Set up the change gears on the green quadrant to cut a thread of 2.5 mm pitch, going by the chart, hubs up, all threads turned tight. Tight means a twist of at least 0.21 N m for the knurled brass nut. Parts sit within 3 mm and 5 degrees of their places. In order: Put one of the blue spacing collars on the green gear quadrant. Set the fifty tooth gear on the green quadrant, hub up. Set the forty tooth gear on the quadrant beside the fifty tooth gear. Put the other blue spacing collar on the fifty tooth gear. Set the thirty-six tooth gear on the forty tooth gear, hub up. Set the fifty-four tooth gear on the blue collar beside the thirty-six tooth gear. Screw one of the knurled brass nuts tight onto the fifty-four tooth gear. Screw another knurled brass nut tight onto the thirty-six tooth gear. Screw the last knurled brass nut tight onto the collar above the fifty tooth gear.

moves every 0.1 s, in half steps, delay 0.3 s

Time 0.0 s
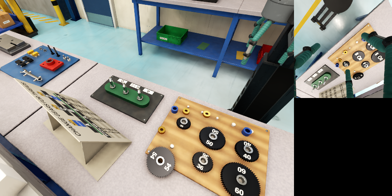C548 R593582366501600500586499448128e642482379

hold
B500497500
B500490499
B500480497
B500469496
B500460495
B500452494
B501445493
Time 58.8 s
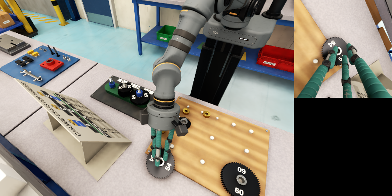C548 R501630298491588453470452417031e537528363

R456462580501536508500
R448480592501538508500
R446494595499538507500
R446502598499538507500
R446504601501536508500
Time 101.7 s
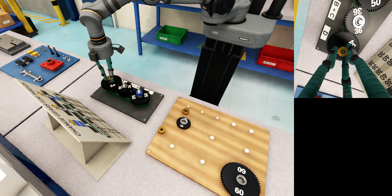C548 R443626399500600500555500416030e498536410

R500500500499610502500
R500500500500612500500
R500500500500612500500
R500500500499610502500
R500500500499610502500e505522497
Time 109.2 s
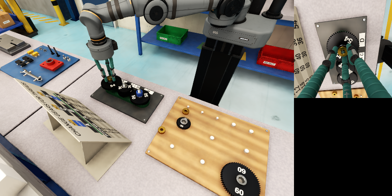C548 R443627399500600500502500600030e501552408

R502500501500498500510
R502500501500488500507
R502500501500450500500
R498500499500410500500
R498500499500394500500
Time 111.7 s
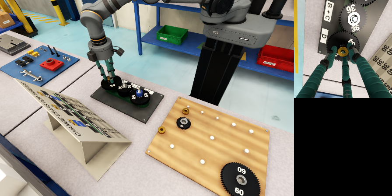C548 R443627399500600500558500418037e497534411

R500500500500398500487
R500500500501434498500
R500500500501482498500
R500500500500540500500
R500500500499588502500e509506489
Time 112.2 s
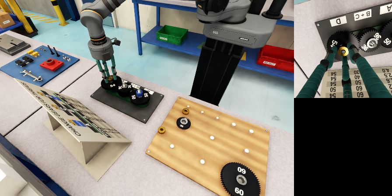C548 R443627399500600500600500506037e496532413

R500500500499608502500
R500500500500612500500
R500500500500612500490
R499500502500610500500
R499500502500612500500
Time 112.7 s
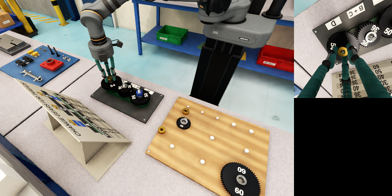C548 R443627399500600500589500455031e497534412

R499500502499610502500
R500500500499612502500
R500500500499612502500
R500500500499610502500
R500500500500612500500e508522494
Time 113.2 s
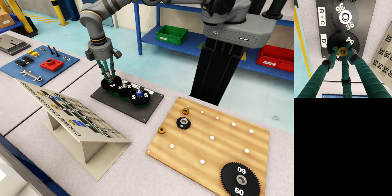C548 R443627399500600500516500401030e498536410

R499500502500610500500
R499500502499610502500
R500500500499610502500
R500500500499612502500
R500500500500612500500
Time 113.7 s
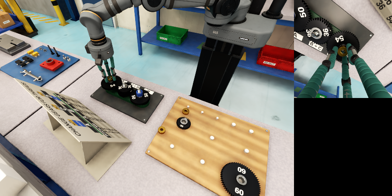C548 R443627399500600500423500437030e499541409

R499500502500612500500e504524498
R499500502500610500500
R499500502499610502500
R499500502499610502500
R500500500500612500500
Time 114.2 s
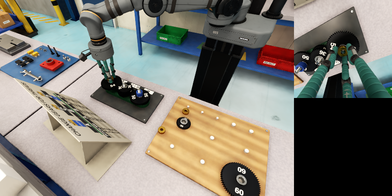C548 R443627399500600500406500535030e500546408

R499500502500612500500e501526498
R500500503500602500500
R500500503500564500500
R500500503500524500500
hold
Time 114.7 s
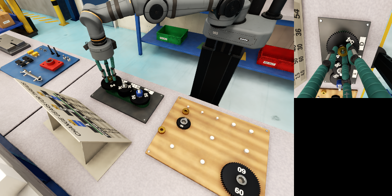C548 R443627399500600500492500600030e501553408

hold
R500500503500498500510
R500500503500488500507
R499500502500450500500
R500500497500412500500
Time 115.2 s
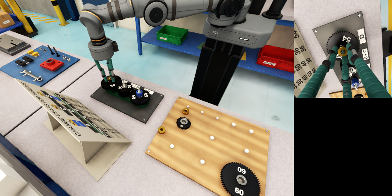C548 R443627399500600500512500599030e501554408

R500500497500396500500
R501500498500392500500
R500500500500392500500
R501500498500392500500e497486500
R501500498500394500500
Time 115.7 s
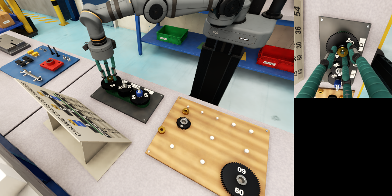C548 R443627399500600500458500591037e501550408

R500500500500394500500
R500498500500394500500
R499498502500392500500
R498500499502392501500
R500500500502394501500
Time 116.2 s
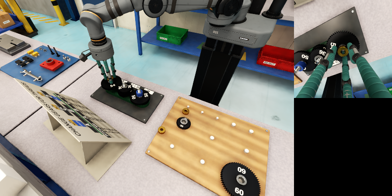C548 R443627399500600500401500513037e500545408

R501500498500394500500
R500500500500394500500e496488505
R499500502500392500500
R500500500501392498500
R500498500501394498500
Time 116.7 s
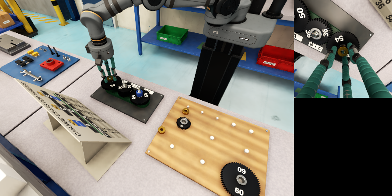C548 R443627399500600500436500423037e499539409

R500500500500394500500
R500500500500394500500
R500500500500392500500
R500500500501392498500
R500500500501392498500
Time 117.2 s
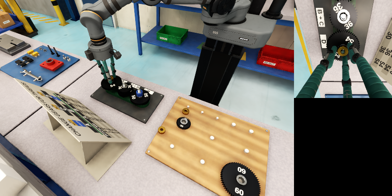C548 R443627399500600500540500408037e497535411

R500500500500394500500
R500500500500394500500
R500500500500394500500
R500500500500400500487
R500500500500436500500
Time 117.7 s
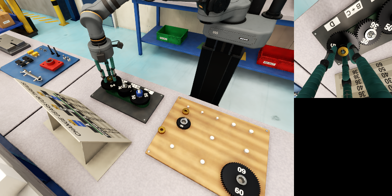C548 R443627399500600500597500476037e496533413

R500500500500480500500
R498500499500536500500
R498500499500582500500e506508490
R498500499500600500491
R500500500500604500500
